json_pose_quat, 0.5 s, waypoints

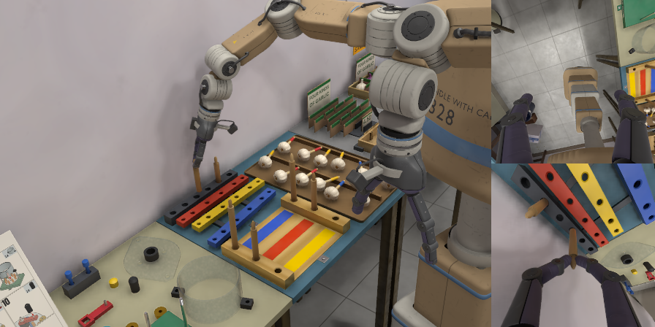R 344 -677 151, 30 -17 -94, 49 87 0, 3, tips 0 -10 145, 0 10 146. L 399 92 430, 0 0 -100, 0 -100 0, 126, tips 0 75 146, 0 -74 147. Base. Camera 917 538 994, -43 -72 -54, -82 56 -8
{"right": {"position": [0.344, -0.677, 0.151], "rotation": [0.169, 0.247, 0.953, -0.045], "gripper": 0.003, "thumb": [0.000, -0.010, 0.145], "index": [0.000, 0.010, 0.146]}, "left": {"position": [0.399, 0.092, 0.430], "rotation": [0.001, -1.000, 0.000, 0.001], "gripper": 0.126, "thumb": [0.000, 0.075, 0.146], "index": [0.000, -0.074, 0.147]}, "base": [0.000, 0.000, 0.000]}

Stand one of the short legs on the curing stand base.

{"right": {"position": [0.321, -0.494, 0.184], "rotation": [0.174, 0.015, 0.985, -0.002], "gripper": 0.000, "thumb": [0.000, 0.001, 0.140], "index": [0.000, -0.008, 0.138]}}
